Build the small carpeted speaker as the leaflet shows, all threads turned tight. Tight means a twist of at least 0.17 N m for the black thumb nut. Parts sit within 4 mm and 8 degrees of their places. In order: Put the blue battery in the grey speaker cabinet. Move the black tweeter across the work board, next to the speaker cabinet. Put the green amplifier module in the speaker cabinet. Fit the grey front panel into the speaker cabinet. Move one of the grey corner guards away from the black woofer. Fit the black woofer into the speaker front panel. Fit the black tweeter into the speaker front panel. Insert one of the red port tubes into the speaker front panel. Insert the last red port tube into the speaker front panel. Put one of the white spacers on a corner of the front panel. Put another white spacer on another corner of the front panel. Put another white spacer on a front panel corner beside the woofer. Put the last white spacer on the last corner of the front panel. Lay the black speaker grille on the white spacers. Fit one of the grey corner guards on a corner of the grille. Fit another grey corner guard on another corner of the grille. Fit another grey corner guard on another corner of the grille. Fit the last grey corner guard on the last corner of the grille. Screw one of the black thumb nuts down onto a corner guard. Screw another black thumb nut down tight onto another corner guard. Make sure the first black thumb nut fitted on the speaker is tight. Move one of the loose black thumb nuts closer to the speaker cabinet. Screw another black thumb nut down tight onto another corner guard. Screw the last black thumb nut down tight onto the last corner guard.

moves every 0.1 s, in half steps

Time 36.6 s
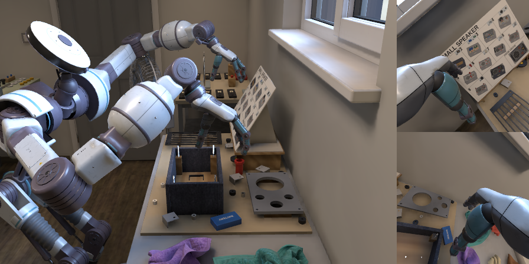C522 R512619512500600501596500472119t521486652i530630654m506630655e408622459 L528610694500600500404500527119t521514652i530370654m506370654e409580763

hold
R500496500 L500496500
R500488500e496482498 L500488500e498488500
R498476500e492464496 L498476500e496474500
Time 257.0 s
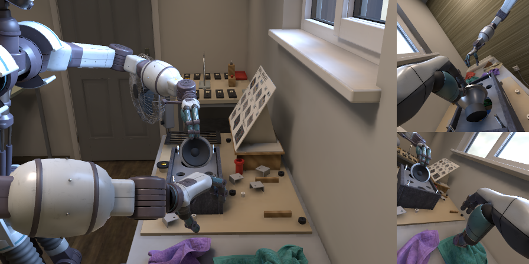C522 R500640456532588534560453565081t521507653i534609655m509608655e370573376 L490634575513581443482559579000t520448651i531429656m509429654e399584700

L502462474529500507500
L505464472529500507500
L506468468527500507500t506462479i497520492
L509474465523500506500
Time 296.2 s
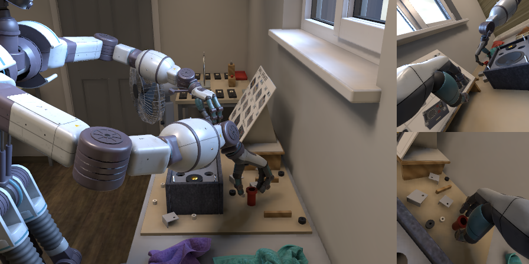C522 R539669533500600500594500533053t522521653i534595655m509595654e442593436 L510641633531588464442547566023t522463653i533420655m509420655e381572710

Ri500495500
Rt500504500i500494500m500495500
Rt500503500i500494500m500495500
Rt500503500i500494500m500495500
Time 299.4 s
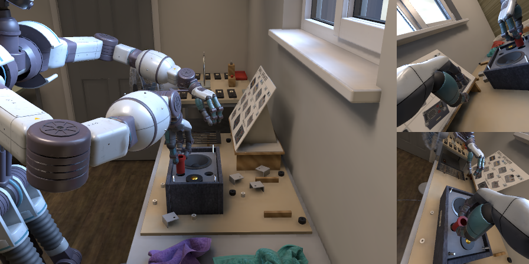C522 R478641543500600500543500590028t522532653i534578655m508582654e429579412 L510641633531588464442547566023t522463653i533420655m509420655e381572710

hold
hold
R502504507491500504500
R503506513482500508500
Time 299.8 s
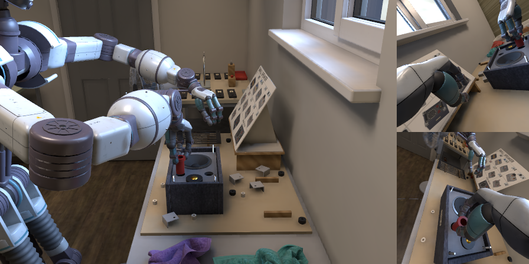C522 R478641543498600496543504590028t522532653i534578655m508582654e430578413 L509641633531588464442547566023t522463653i533420655m509420655e381573710

R506506518477500511500
R506508516475500510500
R505510512479500509500
R502508507484500506500
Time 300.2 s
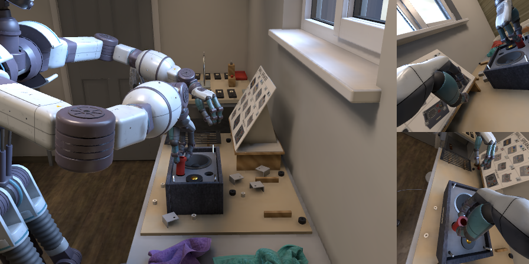C522 R479643546491598481542521588028t522532653i534578655m508582654e439575423 L510641633531588464442547566023t522463653i533420655m509420655e381573710

R501508504
R501506504498500501500
R503504505
R504504507
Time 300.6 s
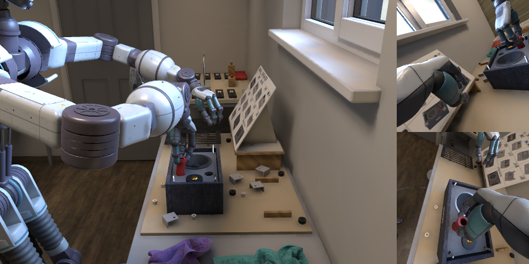C522 R479644546489597478541524588028t522532653i534578655m508582654e441575426 L510641633531588464442547566023t522463653i533420655m509420655e381573710

R504502509
R504502509
R501500502507500496500
R497500495514500493500e477506469
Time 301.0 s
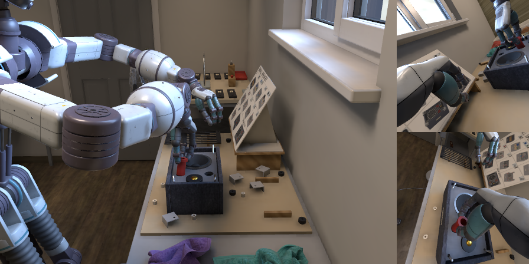C522 R479645547491598481542521588027t522532653i534578655m508582654e441576427 L510641633531588464442547566023t522463653i533420655m509420655e381573710

R494500490519500490500
R495500488519500490500
R495500488518500492500
R495500488516500494500
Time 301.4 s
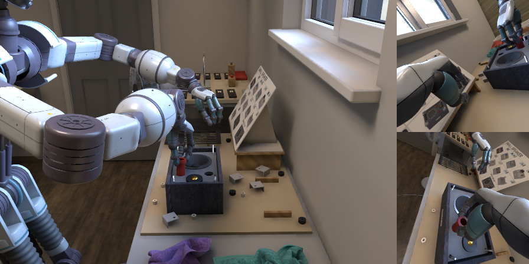C522 R478645545497600493543508590027t522532653i534578655m508582655e435578419 L509641633531588464442547566023t522463653i533420655m509420655e381572710

R497502489512500495500
R496504491509498496500
R496506493507498496500
R496506493507500498500
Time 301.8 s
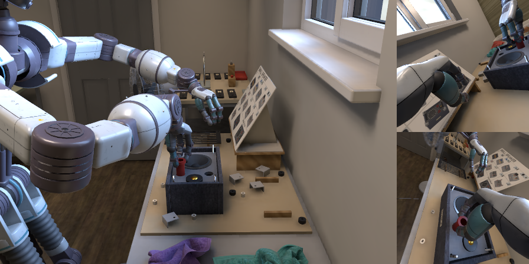C522 R478645544500600499542501591027t522532653i534578655m508582654e430580414 L510641633531588464442547566023t522463653i533420655m509420655e381572710

hold
hold
R500506498
hold
hold
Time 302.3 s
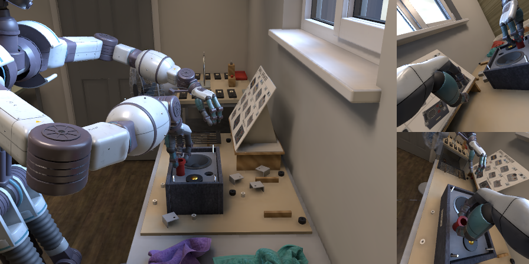C522 R477645544500600501542499591027t522532653i534578655m508582654e429581412 L510641633531588464442547566023t522463653i533420655m509420655e381572710

R500516498i497485494
R500528500
R500536500
R500540500
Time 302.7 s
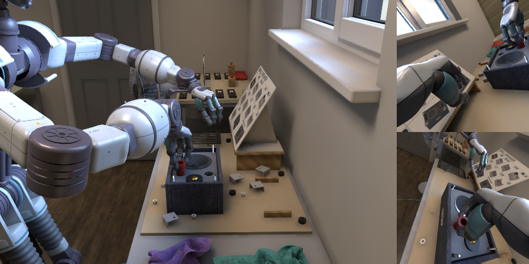C522 R477648544500600501542499591027t522532653i534578654m508582654e428583413 L509641633531588464442547566023t522463653i533420655m509420655e381572710

R500538500
R500534500
R500524500
hold
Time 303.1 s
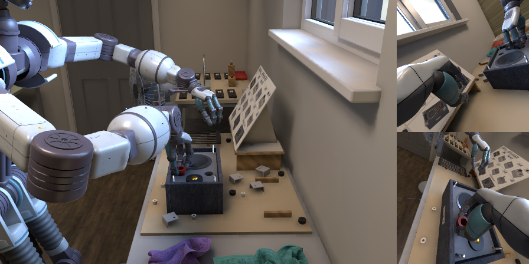C522 R478653544500600501542499591027t522532653i534578654m508582654e428586413 L509641633531588464442547566023t522463653i533420655m509420655e381572710

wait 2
R500504500t501515497i499493498m500493498
R500500500t500501500i500499500m500499500
R502500500t500499500i500501500m500501500
R500500500
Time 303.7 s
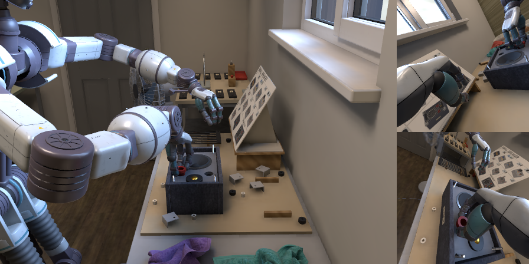C522 R478653544500600500542500591031t522530653i534579654m508583654e428585413 L510641633531588464442547566023t522463653i533420655m509420655e381572710

R500494500t500500499i500501500m500501500
R500486500i500501500m500501500e503486497
R500478498507500496500t500496500i500505500m500505500
R499478498514500493500i499508500
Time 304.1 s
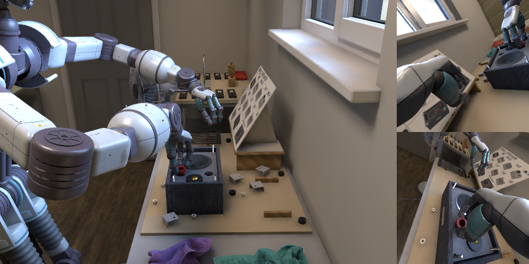C522 R478650544501600502542498591034t522529652i534581654m508585654e428584412 L510641633531588464442547566023t522463653i533420655m509420655e381572710

R499484498512500495500t499498501
Rm501501500
Rt500501500
Rt500501500
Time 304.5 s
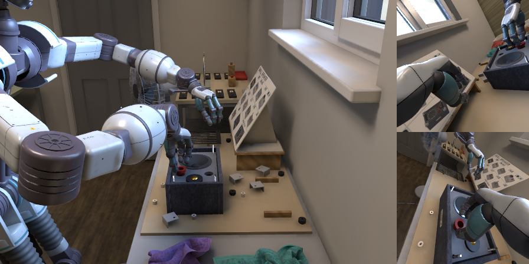C522 R478648544504600507542492590041t521526653i533588654m509588654e426584410 L510641633531588464442547566023t522463653i533420655m509420655e381572710

hold
hold
Rt500503500i500498500m500496500
Rt500505500i500496500m500495500
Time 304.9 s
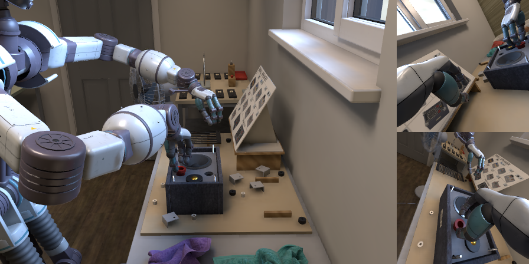C522 R478648544504600507542492590038t522529653i533587654m509586655e426584410 L510641633531588464442547566023t522463653i533420655m509420655e381572710

Rt500505500m500495500
Rt500504500i500496500m500495500
Rt500504500i500496500m500495500
Rt500504500i500496500m500495500
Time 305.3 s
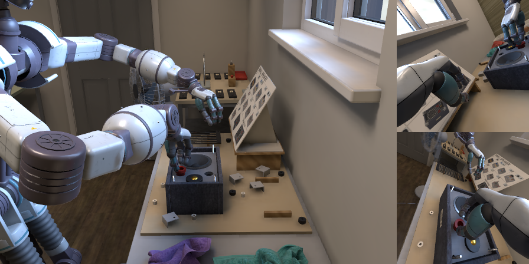C522 R478648544504600507542492590026t522534653i533582654m509580655e426584410 L510641633531588464442547566023t522463653i533420655m509420655e381572710

Rt500504500i500496500m500495500
Rt500504500i500496500m500495500
Rt500504500i500496500m500495500
Rt499504500i500496500m500495500
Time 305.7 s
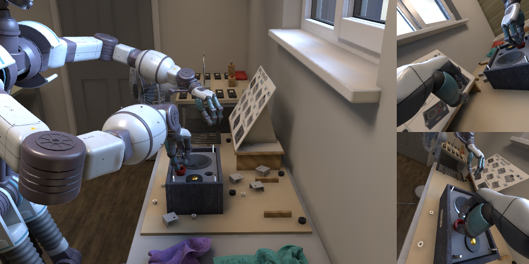C522 R478648544504600507542492590016t522539653i533577654m509574655e426584410 L510641633531588464442547566023t522463653i533420655m509420655e381572710

Rt499504500i500496500m500495500
Rt500504500i500496500m500495500
Rt500505500i500496500m500495500
Rt500505500i500496500m500495500
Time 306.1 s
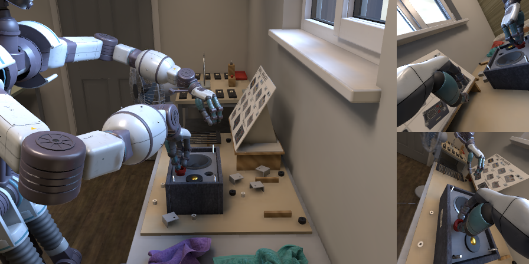C522 R478648544504600507542492590006t521543653i533572654m509567655e426584410 L510641633531588464442547566023t522463653i533420655m509420655e381572710

Rt500505500i500496500
Rt500505500i500495500
R498506500t500505500i500495500
R499514498t500504500i500495500
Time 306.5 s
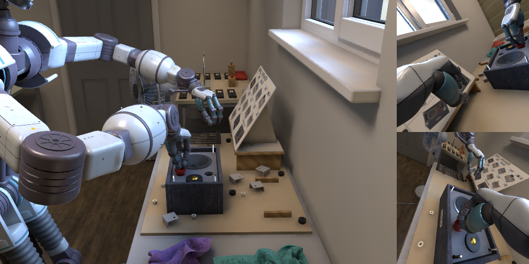C522 R478648544504600507542492590000t521549654i534566655m509565655e426584410 L510641633531588464442547566023t522463653i533420655m509420655e381572710

R499520498t500506498i500498499m500497498
R500522500t501512496i499495498m499494497
R500524498t502519492i498491496m499491495
R499526498t503521491i497490496m499489495
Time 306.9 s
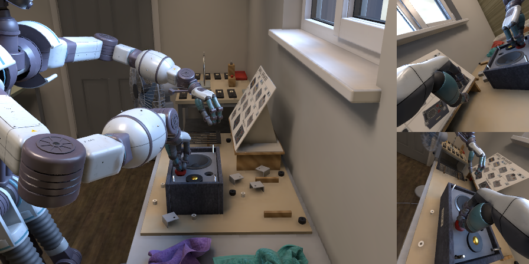C522 R478651544504600507542492590000t522554652i534565654m509564653e425586410 L509641633531588464442547566023t522463653i533420655m509420655e381573710

R499524498
R499524498m498487495
R499524498t502520492
hold
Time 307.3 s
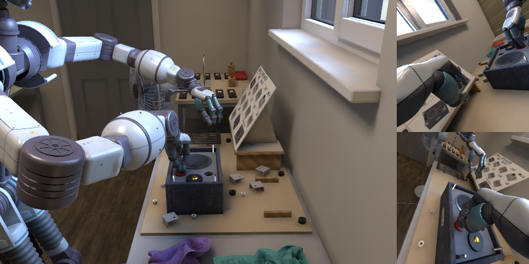C522 R478652544504600508542491590000t522553652i532564653m509561653e425587410 L509641633531588464442547566023t522463653i533420655m509420655e381572710

Rm498489495
hold
hold
R501500496t503516493i500495498m499493497
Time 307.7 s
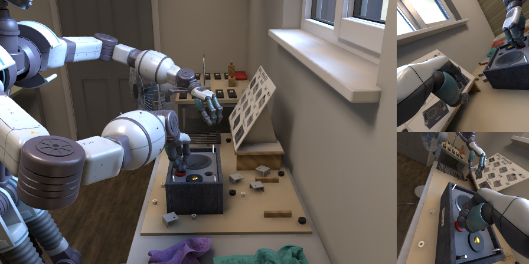C522 R477652544504600508542491590000t521553652i532563653m508561653e425587410 L509641633531588464442547566023t522463653i533420655m509420655e381573710

R501478494t502507496i501502500m499500499
R503456497t501489500i502515502m500515501e503470495
R500442500t501474501i502518501m500523502
R498460501t500474502i502521501m500518501
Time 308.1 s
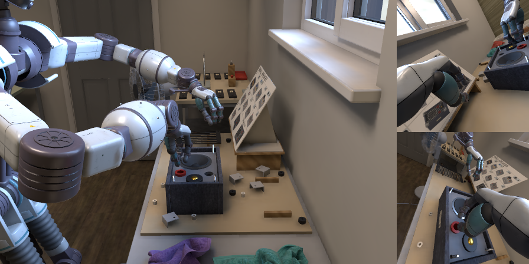C522 R478644543504600507542492590021t523538653i535579655m508579655e425583409 L510641633531588464442547566023t522463653i533420655m509420655e381572710

R498484501i500514500m500515500
R502496500i499507500
Rm501505500
hold
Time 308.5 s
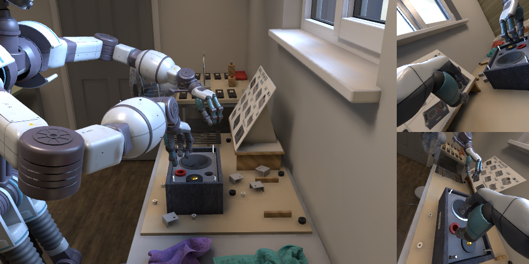C522 R478642543504600507542492590042t522527653i534589655m508589655e426582409 L510641633531588464442547566023t522463653i533420655m509420655e381572710

Rt499500500
Rt499501500i499499500m500499500
hold
R498502500
hold
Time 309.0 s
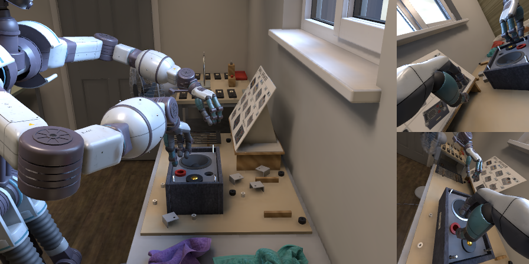C522 R477642543504600507542492590040t521527653i533588655m509588655e426582409 L510641633531588464442547566023t522463653i533420655m509420655e381572710

R500502500
R500502500
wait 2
Lt505498500i501495501m500499500
Lt533485497i503469501m500485504
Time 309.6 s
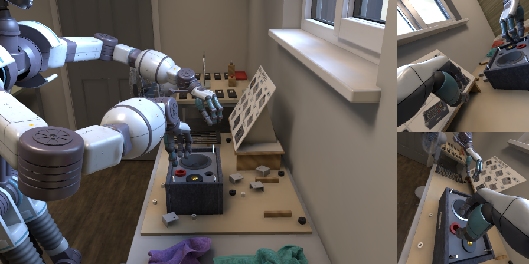C522 R477643543504600507542492590040t521527653i533588655m509588655e426582409 L510641633531588464442547566024t525462653i534417655m509419655e381572710

Lt556462482i504433489m500445504
Lt556441462i503425475m498411485
Lt527432448i501437465m497420474
Lt498444454m497454475
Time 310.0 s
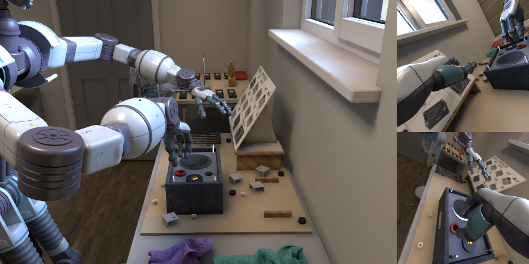C522 R477643543504600507542492590040t521527653i533588655m509588655e426582409 L510641633531588464442547566045t590395609i538331628m507327641e381572710

Lt489469473m499481486
Lt491488490i500496495m499488488
Lt491496499i500498498
Li499502503m499507506
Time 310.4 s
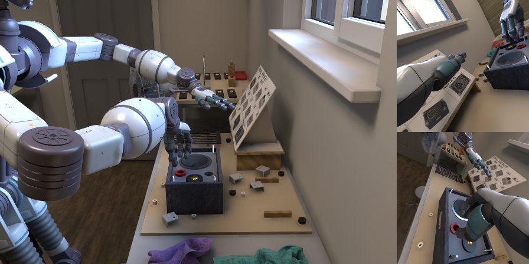C522 R477643543504600507542492590040t521527653i533588655m509588655e426582409 L510641633531588464442547566035t575373591i538323620m506312627e381572710

Lt495498501i499502503m500507507
Li499504505m500507506
Li499504505m500507506
Lm500507506
